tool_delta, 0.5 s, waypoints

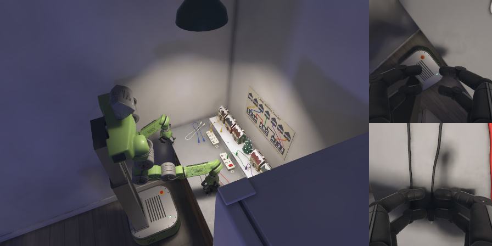R 78 1529 848, -15 99 -6, 93 16 33, 13, tips 19 -16 129, 18 13 129, -18 13 129, -18 -14 129. L -235 1480 1248, -1 100 0, 95 1 -32, 25, tips 18 20 131, 18 -21 131, -18 -21 131, -18 21 130. Base. Camera 1532, -5 71 70, 100 7 0

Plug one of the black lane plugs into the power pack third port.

R500501504500500502504t500499501i500504501m500503502r500496501 L500499499500500500501t500501500i500500500m500500500r500500500 B500500501
